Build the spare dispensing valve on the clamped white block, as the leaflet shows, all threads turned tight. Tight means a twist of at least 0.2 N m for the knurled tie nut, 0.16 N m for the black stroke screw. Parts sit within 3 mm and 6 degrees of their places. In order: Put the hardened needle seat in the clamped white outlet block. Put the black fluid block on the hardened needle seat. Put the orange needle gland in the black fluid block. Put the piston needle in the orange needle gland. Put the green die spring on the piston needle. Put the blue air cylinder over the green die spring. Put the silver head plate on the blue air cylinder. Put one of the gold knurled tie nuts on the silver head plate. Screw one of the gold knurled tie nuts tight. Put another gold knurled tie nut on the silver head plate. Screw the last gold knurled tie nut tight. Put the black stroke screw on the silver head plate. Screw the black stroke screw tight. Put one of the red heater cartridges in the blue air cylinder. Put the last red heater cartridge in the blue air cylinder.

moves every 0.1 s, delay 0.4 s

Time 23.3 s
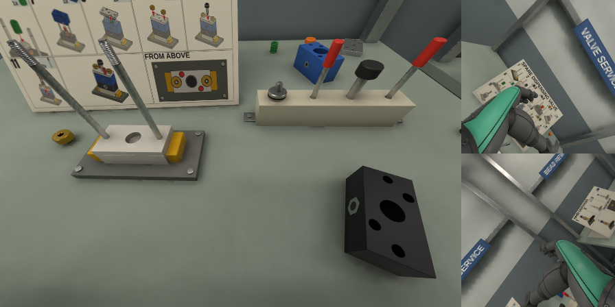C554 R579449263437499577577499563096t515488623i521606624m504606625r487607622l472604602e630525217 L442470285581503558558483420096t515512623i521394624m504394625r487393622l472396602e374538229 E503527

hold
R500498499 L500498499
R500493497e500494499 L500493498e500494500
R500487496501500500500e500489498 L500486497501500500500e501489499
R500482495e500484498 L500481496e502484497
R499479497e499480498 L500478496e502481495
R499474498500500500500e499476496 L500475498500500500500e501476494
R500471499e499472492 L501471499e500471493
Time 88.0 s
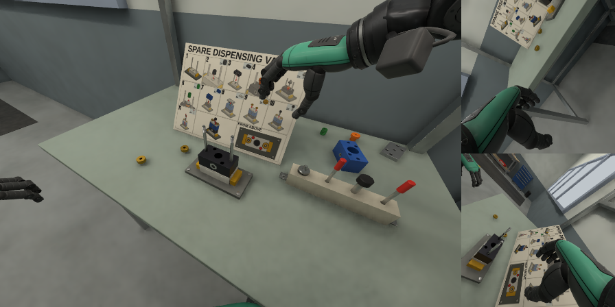C542 R524535333490594531419474553065t515507625i521586625m503586625r488587622l472589609e611548282 L376588288477594525450510414069t515495625i521411626m504411625r488410622l472409609e401583189 E490527

hold
hold
hold
Ri500501500m501499500
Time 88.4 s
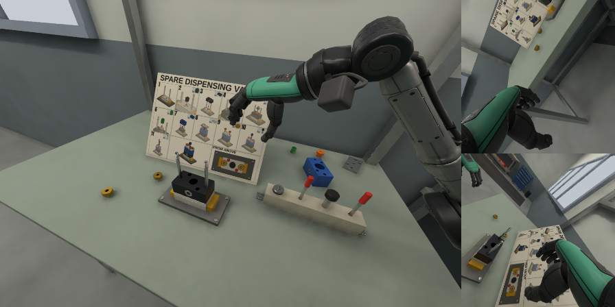C536 R514537334487594530415474545065t515507625i521586625m503586625r488587622l472589609e605549291 L371590274475594522459510409069t515495625i521411626m504411625r488410622l472409609e406585178 E484522

Rt500496501i499506501m501489498r500493499l500498500
Rt500489500i497512500m501467480r500472489l502481501
Rt500484499i495513499m501461461r502456466l506457487
Rt500486498i495512498m502473459r502465451l507454463
Rr502485460l504474455
Ri499503499r501498480l500496468
Rm500500495l500501488
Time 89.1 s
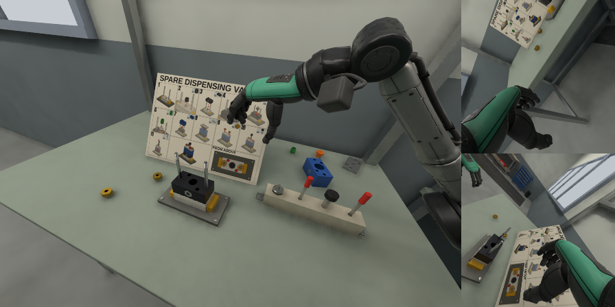C536 R514537334487594530415474545064t515499625i519596626m504560612r488565614l474575610e605549291 L371590274475594522459510409069t515495625i521411626m504411625r488410622l472409609e406585178 E484522

Rm500501496r500500498l501500497
Rl501500498
hold
hold
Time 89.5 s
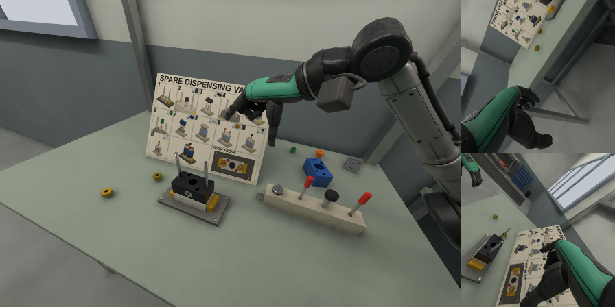C536 R514537334487594530415474545071t515488623i515605624m506543578r490540567l478539563e605549291 L371590274475594522459510409069t515495625i521411626m504411625r488410622l472409609e406585178 E484522

Rl500500499
Rl500500499
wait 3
R509501505500502500500t500504501i500491502 L500490500
R520503512500505500500t500509502i500485502 L501479502
R532505519500509500500t500511501i500484501 L506469511500503500500
R541507524500511500500t500513500i500489500 L513467522500505500500
R546508527499512500500t500510500i500496500 L519471534500508500500
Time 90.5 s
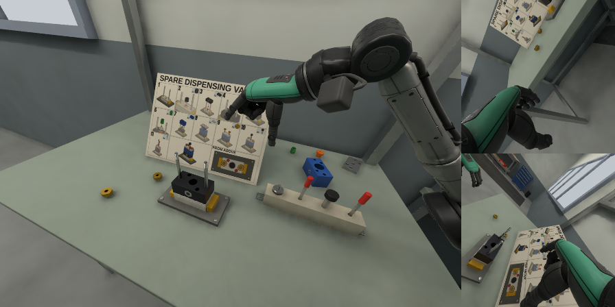C536 R514537334487594530415474545072t515488623i515605624m506544575r490540566l479539560e605549291 L371590274475594522459510409069t515495625i521411626m504411625r488410622l472409609e406585178 E484522

R547510529498513499500t500511500i500496500 L523478542501510500500
R547511529497513499500t500503500i500495500m500500499l500500499 L524482545501512500500
R547512529496513499500t500511500i501485499m500500497r500500498l500500498 L525483545501512500500e472461525
R543510526496512500500t500502500i500499500m500499500r500501500l500500499 L524484541502511500500e476459523
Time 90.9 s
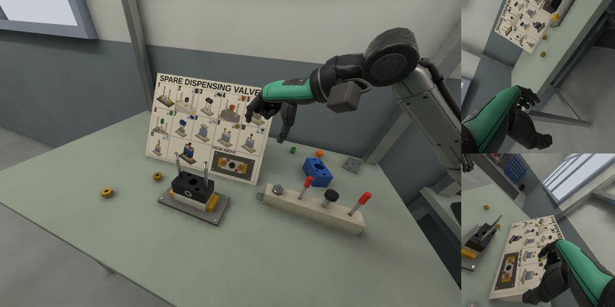C536 R526539341490594531420474554050t515501625i515587626m506544575r490540566l479539560e612548284 L373579279476594523456510411069t515495625i521411626m504411625r488410622l472409609e398580183 E484522

R538510523497510500500t500507499i500496499m500499500 L522487537502510500500e481462523
R535511521496509500500t500498500i500506500m500500501r500500501l500500501 L520489534502509500500e488474527
R534511521495509500500t500498500i500504500 L518489534502508500500e496495537
R533511521495509500500 L519488535502509500500e504511546
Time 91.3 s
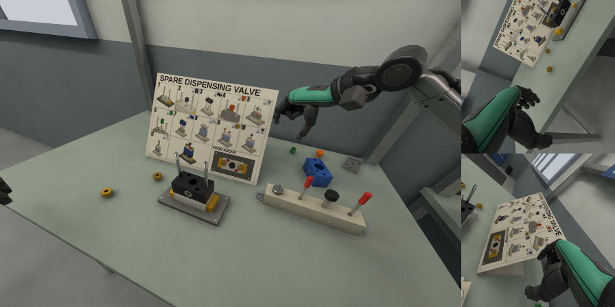C536 R545544353496596528431477569036t515510625i515579625m506544573r490540566l479539559e620543274 L383571297479594526443510419070t515495625i521411626m504411625r488410622l472409609e386567193 E484522

R535514522494510499500 L522489539502510501500
R541515526493511500500 L525487543502511501500
R545518528492512500500 L527489546501511502500
R547518530491513500500 L528489547502512502500
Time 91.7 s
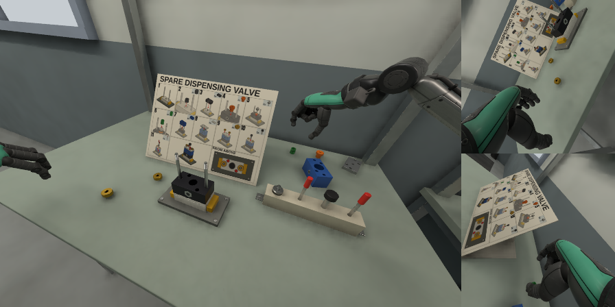C536 R561548363499597523441481579035t515513625i515581625m506543574r490540566l478539560e621541272 L390566311482594529433510426070t515495625i521411626m504411625r488410622l472409609e380556205 E484522

R547518529491513500500 L527490545502511502500
R546518529491512500500 L524491542502510502500
R541522525492511500500 L520493534502508501500
R531527520493509500500 L513496524502506501500
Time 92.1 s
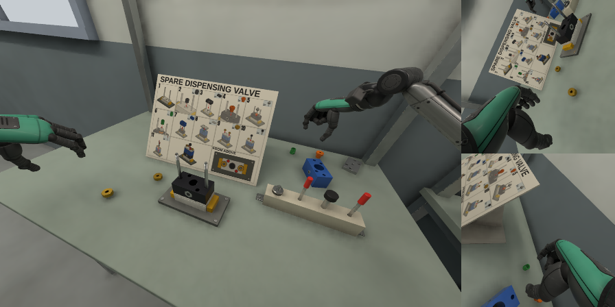C536 R577555373501599513454489588036t515512625i515582625m506544574r490540566l478539560e619545276 L399562328486593533423510437070t515495625i521411626m504411625r488410622l472409609e385560229 E484522

R520528513496506499500 L507498513
R509523506 L503498505501501500500
R503515501500501499500
R500506500
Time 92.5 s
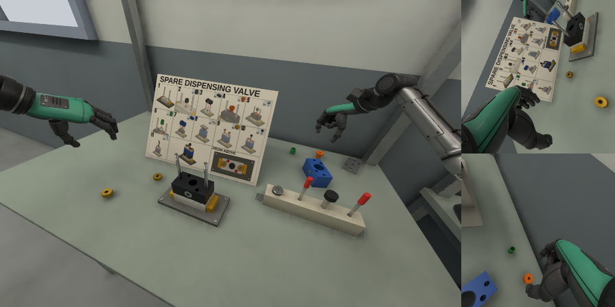C536 R596563384501600499470501595036t515512625i515582625m506544574r490540566l478539560e611548286 L409558346489593536415510449070t515495625i521411626m504411625r488410622l472409609e393557248 E484522

R500501500
hold
hold
hold
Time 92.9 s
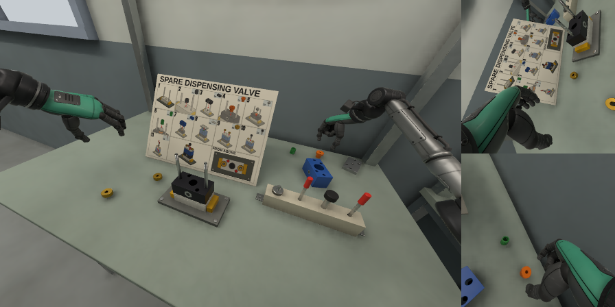C536 R601573387501600495475505597036t515512625i515582625m506544574r490540566l478539560e608550288 L411558350490592537413510451070t515495625i521411626m504411625r488410622l472409609e395556252 E484522

hold
R499499500 L499500499
hold
L499499499
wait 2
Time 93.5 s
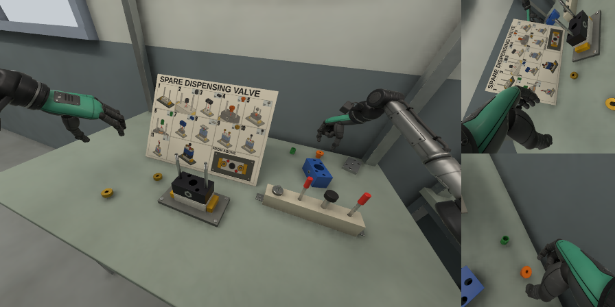C536 R601573387501600495475505597036t515512625i515582625m506544574r490540566l478539560e608550288 L411558350490592537413510451070t515495625i521411626m504411625r488410622l472409609e395556252 E484522

R500507500t500503500i500497500
R499515500t500506500i500495500
R499521500i500495500
R500521500500500499500t500504500i500495500
R500519501t500504500i500495500
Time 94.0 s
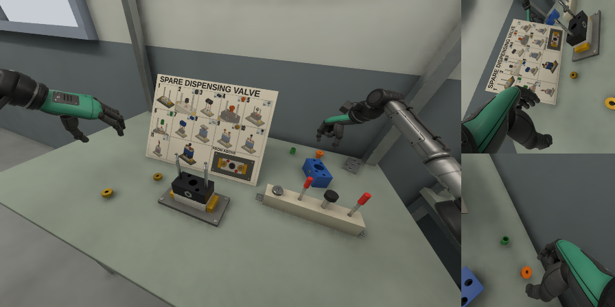C536 R601573388501600495475505597036t515512625i515582625m506544574r490540566l478539560e608550288 L410558349490592537413510451070t515495625i521411626m504411625r488410622l472409609e395556251 E484522

R500514501t500504500i500495500
R500508500t500504500i500496500
Rt500504500i500496500
Rt500504500i500496500
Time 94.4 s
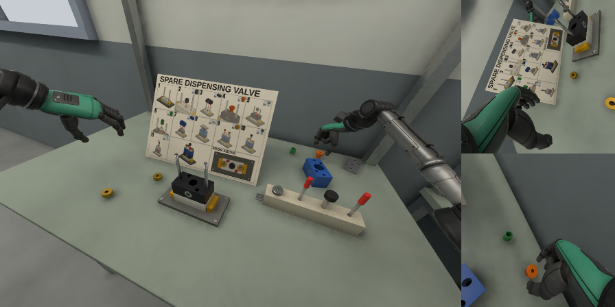C536 R601581388502600495475506597027t515518625i515576625m506544574r490540566l478539560e609553287 L410558349490592537413510451070t515495625i521411626m504411625r488410622l472409609e395556251 E484522

Rt500505500i500496500
Rt500505500i500496500 L500500500
Rt499505500i499495500
Rt500502500i500495500
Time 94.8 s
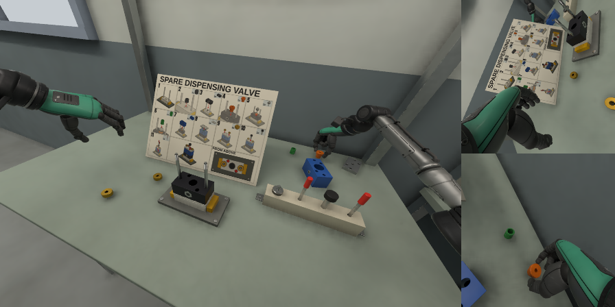C536 R601584388502600495475506597019t515523625i516570625m506544574r490540566l478539560e609554286 L410558349490592537413510451070t515495625i521411626m504411625r488410622l472409609e395556251 E484522

Rt501507498i501494498r500500499l501500499
Rt501515496i502487496m500500497r500500497l501501498
Rt502521493i503482493l501500497
Rm500500497r500500497l501500497
Ri503481494m500500497r500500497
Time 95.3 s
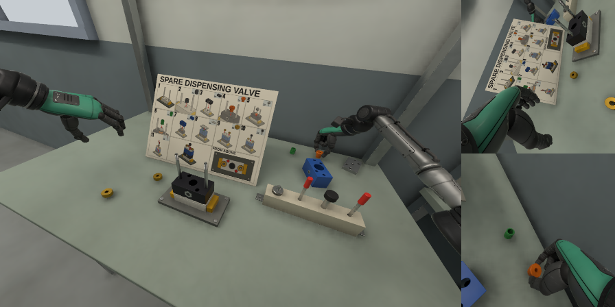C536 R601584388502600495475506597013t515527625i515566626m506544574r490540566l478539560e609554286 L410558349490592537413510451070t515495625i521411626m504411625r488410622l472409609e395556251 E484522

Rm500500497r500500497l500500498
Rm500500497r500500497l500500498
R499498500
R499489499i502479493m500500497r500501497l500501498
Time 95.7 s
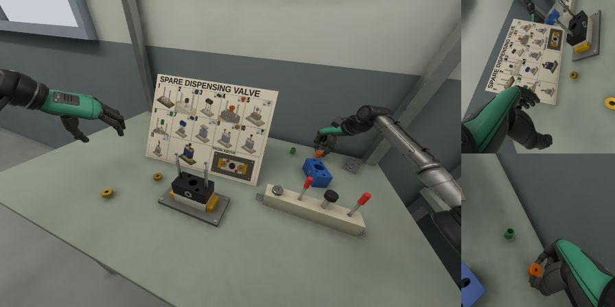C536 R601584388502600495475506597011t515529624i516566625m506544571r490540563l479539557e609554286 L410558349490592537413510451070t515495625i521411626m504411625r488410622l472409609e395556251 E484522

R496478498
R486468492m500500497l500501498
R474464486500499500500r499501498e507490496
R465465481
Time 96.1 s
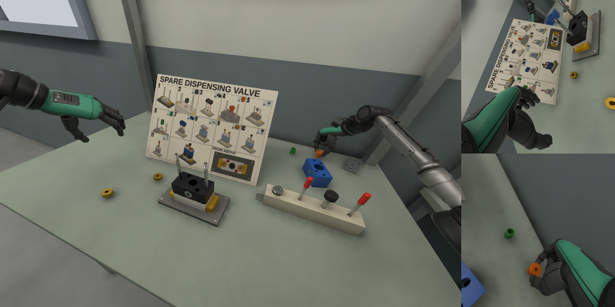C536 R601584388502600495475506597010t516530624i517566625m506544567r490540560l479539554e609554286 L410558349490592537413510451070t515495625i521411626m504411625r488410622l472409609e395556251 E484522

R459469478i503480493m500501499r500501499l500501499
R456471477
R456471476
R456471476
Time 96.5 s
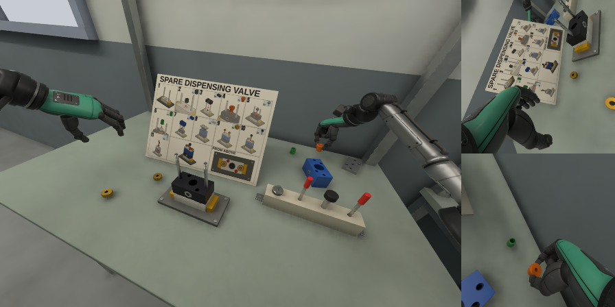C536 R595573385502600495475505597011t516529624i516566625m506544564r490541557l479540552e610551286 L410558349490592537413510451070t515495625i521411626m504411625r488410622l472409609e395556251 E484522

R455471477500499501500
R455471477
R455471477
R455471477
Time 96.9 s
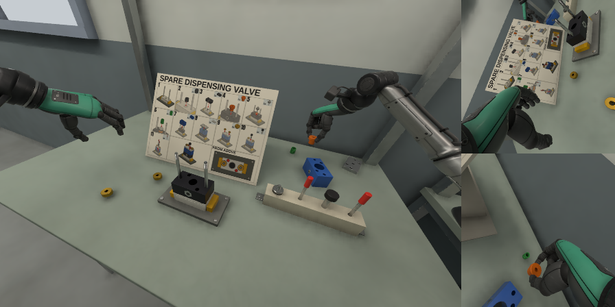C536 R578561375503600495475505597011t516529624i516566625m506545563r490542556l478541551e612548285 L410557349490592537413510451070t515495625i521411626m504411625r488410622l472409609e395556251 E484522

R455472476
R455474476e479491520
R454477476500499500500e482483517
R452482475e485477514
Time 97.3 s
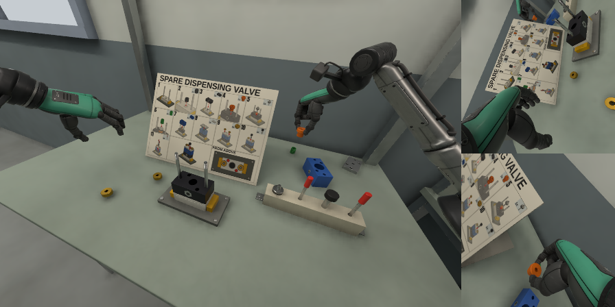C536 R559549366502600496474505596011t516529624i516566625m506545563r490542556l478541551e607548290 L410557349490592537413510451070t515495625i521411626m504411625r488410622l472409609e395556251 E484522

R450486473e486473512
R450492473e485475511
R450496474e483478511
R450502473499499501500e478482512
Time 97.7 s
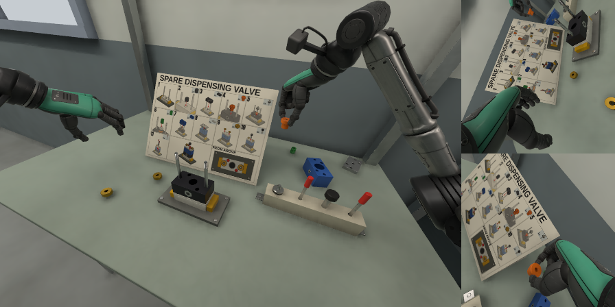C536 R541538356502600496474505596011t516529624i516566625m506545563r490542556l478541551e599544297 L410557349490592537413510451070t515495625i521411626m504411625r488410622l472409609e395556251 E484522

R450506473e478483511
R450510474500499500500e475485511
R451512474e473484510
R451514473e470488510
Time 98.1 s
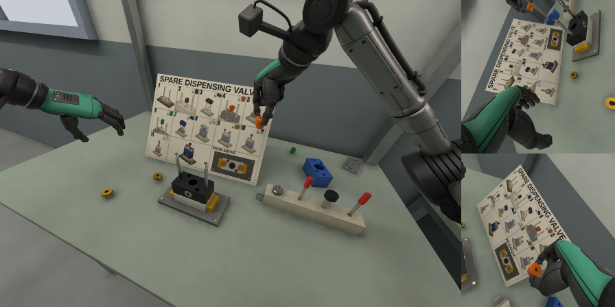C536 R520535345502600496473505596011t516529624i516566625m506545563r490542556l478541551e592534302 L410558349490592537413510451070t515495625i521411626m504411625r488410622l472409609e395556251 E484522

R453516475500499501500
R461525479
R472534484
R485539491
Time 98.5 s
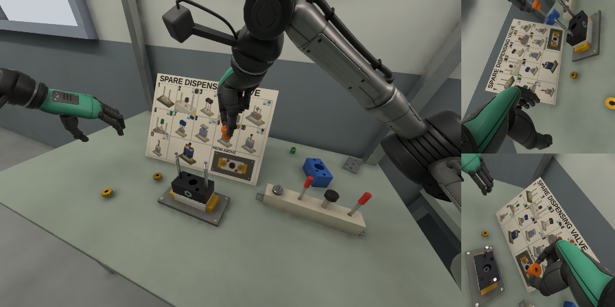C536 R499539334502600495472505596011t516529624i516566625m506545563r490542556l478541551e581527307 L410558349490592537413510451070t515495625i521411626m504411625r488410622l472409609e395556251 E484522

R494540496
R500533499
R501522500
R501511500
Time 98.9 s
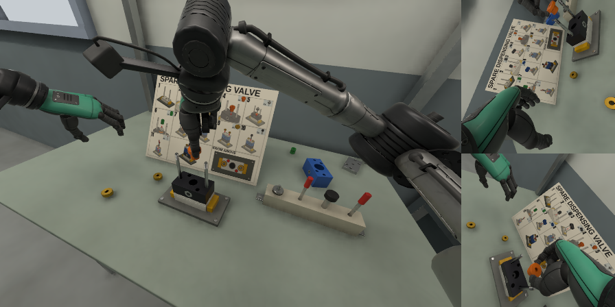C536 R483549325502600496472505596011t516529624i516566625m506545563r490542556l478541551e570528310 L410558349490592537413510451070t515495625i521411626m504411625r488410622l472409609e395556251 E484522

hold
Rt503519494r499501500
hold
hold
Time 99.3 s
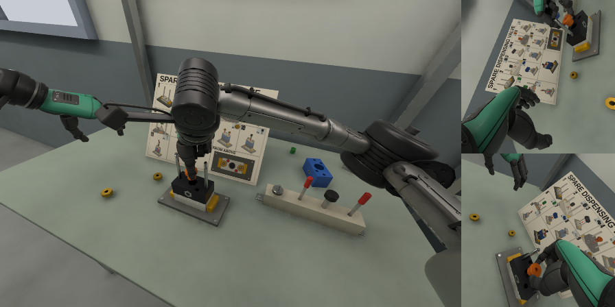C536 R482563324502600495472505596011t516529624i516566625m506545563r490542556l478541551e570534310 L410558349490592537413510451070t515495625i521411626m504411625r488410622l472409609e395556251 E484522

R501501499
R501503499
R501504499
R501503500
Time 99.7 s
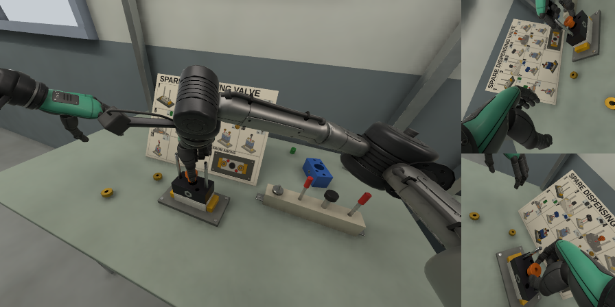C536 R482564324502600496472505596011t516529624i516566625m506545563r490543556l478541551e570535310 L410558349490592537413510451070t515495625i521411626m504411625r488410622l472409609e395556251 E484522

R501502500
R500502500
R500503500
R500503500
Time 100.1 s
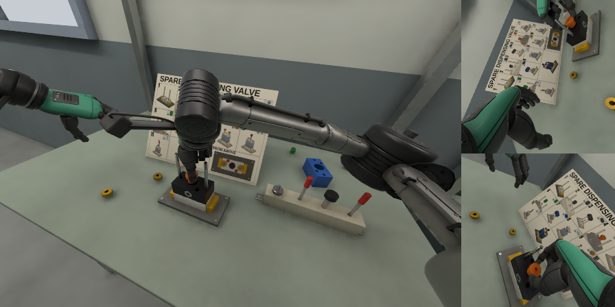C536 R482565324502600496472505596011t517529624i516566625m506545563r490543556l478541551e571536310 L410558349490592537413510451070t515495625i521411626m504411625r488410622l472409609e395556251 E484522

R500503500
R500504499
R500505499
R501505500
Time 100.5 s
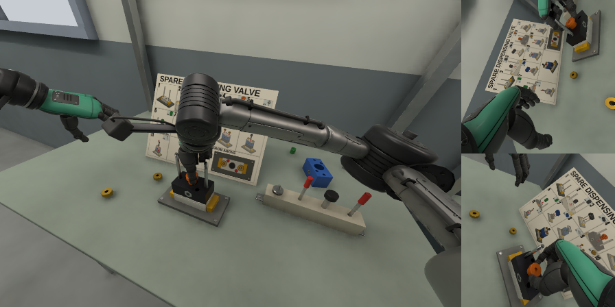C536 R482566324502600495472505596011t517529624i516566625m506545563r490543556l478541551e571536310 L410558349490592537413510451070t515495625i521411626m504411625r488410622l472409609e395556251 E484522

R500505500e501498500
R500504499
R500503499
R500500500
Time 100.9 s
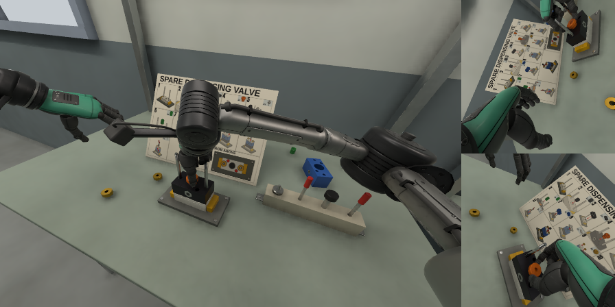C536 R482568324502600496472505596011t517529624i516566625m506545563r490543556l478541551e571537310 L410558349490592537413510451070t515495625i521411626m504411625r488410622l472409609e395556251 E484522

hold
hold
hold
Rt501519494
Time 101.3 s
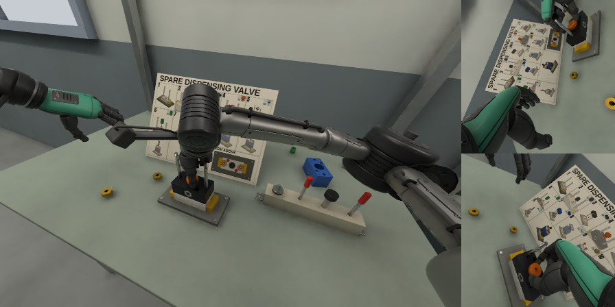C536 R482568324502600496472504596011t517529624i516565625m506545563r490543556l478541551e572536310 L410557349490592537413510451070t515495625i521411626m504411625r488410622l472409609e395556251 E484522

hold
R500500499t500510498i501490498
Rt501500500i500499500
Rt500499500i500501500
Rt500499500i500502500
Rt500499500i500502500
Rt500498500i500503500
R500494500t500494499i500507500m500499504r500499502l500500502
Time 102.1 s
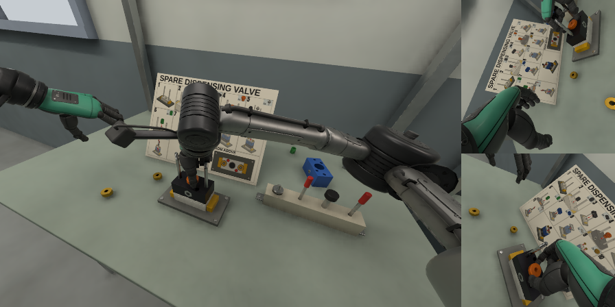C536 R482568324502600496472505596013t517528624i516566625m506545563r490543556l478541551e572536310 L410557349490592537413510451070t515495625i521411626m504411625r488410622l472409609e395556251 E484522

R500483500t499495499i499509500m500499507r500498506l500499503
R500467500t499497500i499505500m500499507r500500505l501498506
R500453500i499500500m500500506r500500503
R502447500501499500500m500500504r500500502l500500503
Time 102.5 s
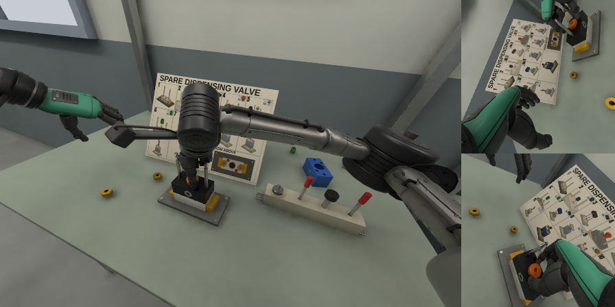C536 R482568324502600496472505596016t517525625i516567625m506545563r490543556l478541551e572536310 L410557349490592537413510451070t515495625i521411626m504411625r488410622l472409609e395556251 E484522

R507449499503496501500t499500500r500500502l500500502
R515461499506492502500r500500502
R524479500509488504500m500500501r500500502
R529494500511485504500l501500501e547508486
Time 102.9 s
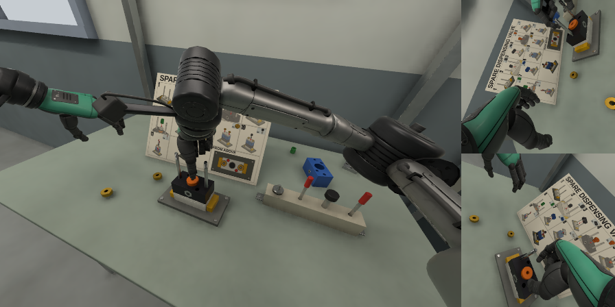C536 R482556324502600496472505596024t516521624i515575625m506543571r490542562l479539556e570531310 L410557349490592537413510451070t515495625i521411626m504411625r488410622l472409609e395556251 E484522

R531501500511485505500r500499501e552511480
R531503499510484505500r500499501
R532505499508483504500
R533506501505481504500
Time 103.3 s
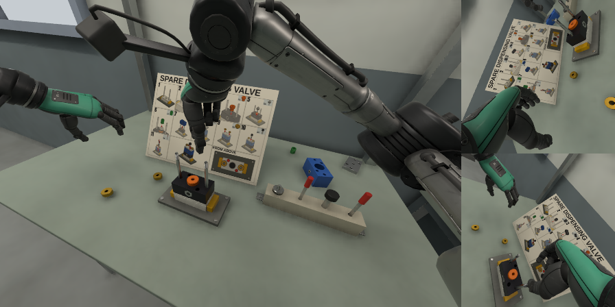C536 R488540324499600504462496592023t515521624i515574625m506543574r490541564l478539558e576527309 L411557349490592537413510451070t515495625i521411626m504411625r488410622l472409609e395556251 E484522

R535507502501481503500
R535509502497481502500
R533509503493482502500
R530509504490482501500
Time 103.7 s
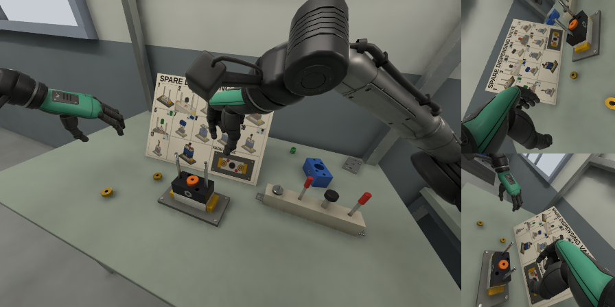C536 R500542325490598517442480579023t515521624i515574625m506543574r490541566l479539559e598532299 L410558349490592537413510451070t515495625i521411626m504411625r488410622l472409609e395556251 E484522

R529509504489483500500
R528509504489483500500
R528509503489483499500
R528509503488483499500
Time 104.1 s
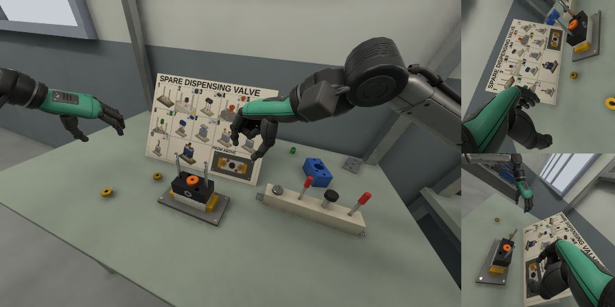C536 R514545326483598511424479562023t515521624i515574625m506543574r490540566l479539559e615535282 L410557349490592537413510451070t515495625i521411626m504411625r488410622l472409609e395556251 E484522

R528510503488483499500
R526515503489484499500
R524523503490485499500
R519526502492488499500
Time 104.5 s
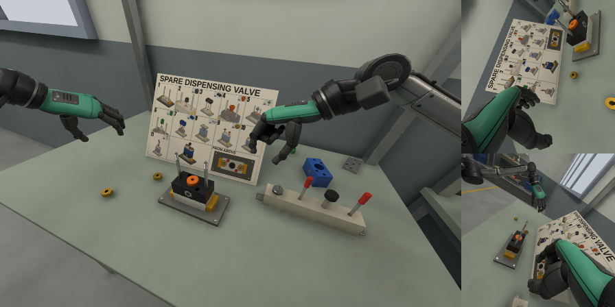C536 R526549326482598492411488544023t515521624i515574625m506543574r490540566l479539559e619536276 L410558349490592537413510451070t515495625i521411626m504411625r488410622l472409609e395556251 E484522

R510524501
R503516500499498499500
R501508499
hold
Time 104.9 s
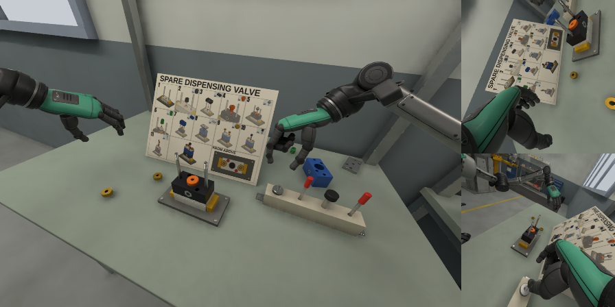C536 R537555327487595473403494524023t515521624i515574625m506543574r490540566l479539559e618538278 L410558349490592537413510451070t515495625i521411626m504411625r488410622l472409609e395556251 E484522

R500500500
hold
R499503501t500504500i500496500
R499509501
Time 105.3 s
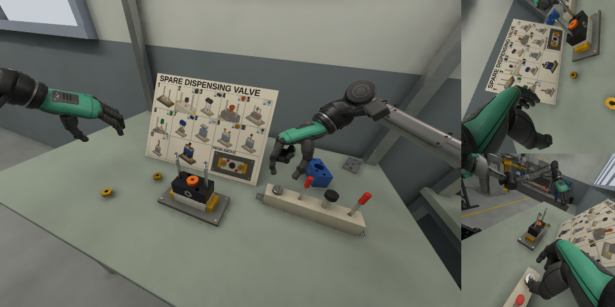C536 R540562327490595469402495518023t515521624i515574625m506543574r490540566l479539559e618539277 L410557349490592537413510451070t515495625i521411626m504411625r488410622l472409609e395556251 E484522

R500516501t500504500i500496500
R500520501t500504500i500496500
R500520501i500496500
R500517500t500504500i500496500e502498497
R500511500t500504500i500496500
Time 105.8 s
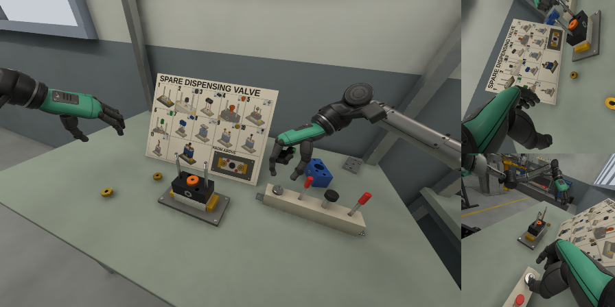C536 R539564328490595469402496519019t515523624i515571625m506543574r490540566l479539559e618540278 L410558349490592537413510451070t515495625i521411626m504411625r488410622l472409609e395556251 E484522

R500504500t500504500i500496500
Rt500504500i500495500
Rt500504500i501495500
Rt500504500i501495500
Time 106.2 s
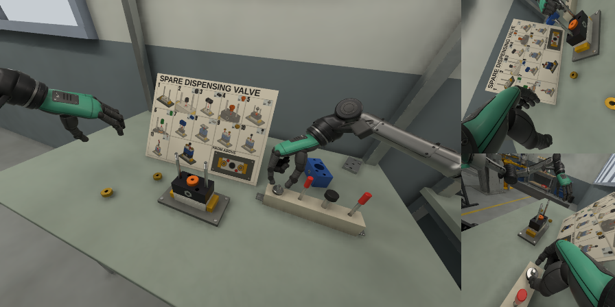C536 R539572328490595469402496519013t515527624i515567625m506543574r490540566l479539559e619540277 L410558349490592537413510451070t515495625i521411626m504411625r488410622l472409609e395556251 E484522

Rt500504500i501495500
Rt500504500i500495500
Rt499500500i500499500
Rt500505498i501494498m500500499
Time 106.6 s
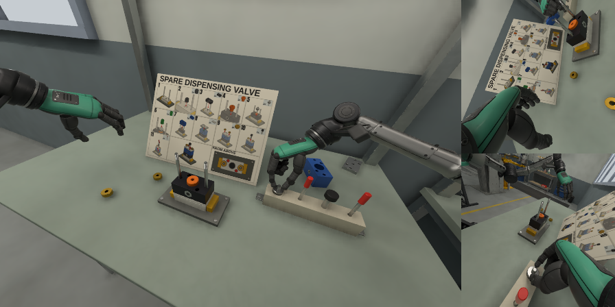C536 R539574328490595469402496519005t515533624i516561625m506543574r490540566l479539559e619540277 L410558349490592537413510451070t515495625i521411626m504411625r488410622l472409609e395556251 E484522

Rt501511496i502489495m500500497r500500497l500500497
Rt501514495i502486494
Rm500500497r500500497
Rm500500497r500500497l501501498
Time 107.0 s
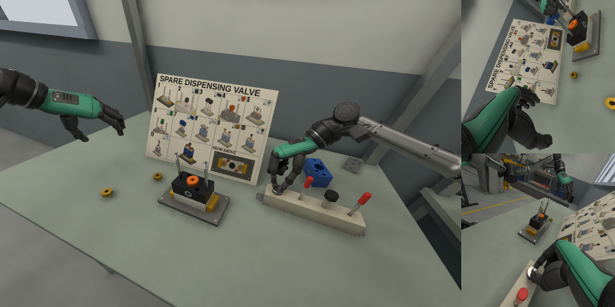C536 R539573328490595469402496519001t515535625i516558626m506543574r490540566l479539559e619540277 L410558349490592537413510451070t515495625i521411626m504411625r488410622l472409609e395556251 E484522

Rt501509497i501492497m500500497l501501498
Rt502505499i501495499m500500497r500500497l501501498
Rm500500497r500501497l500500498
Rm500500497
